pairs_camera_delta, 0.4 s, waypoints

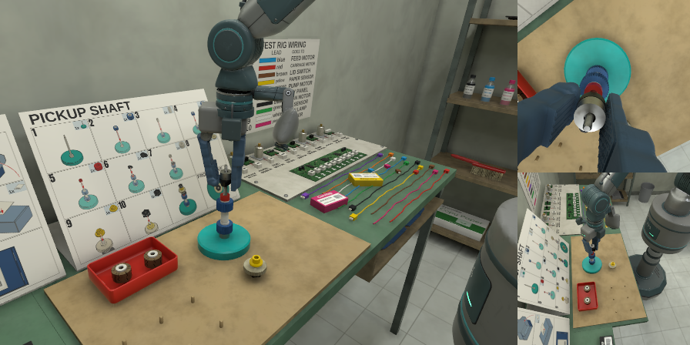R -52 18 663, -7 91 42, 100 8 -1, 23. Base. Camera 1248, 6 -91 -41

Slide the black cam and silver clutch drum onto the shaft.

position x=-1 y=+25 z=+11 grip=-5 | base forward=+0 left=+0 turn_left=+0.0
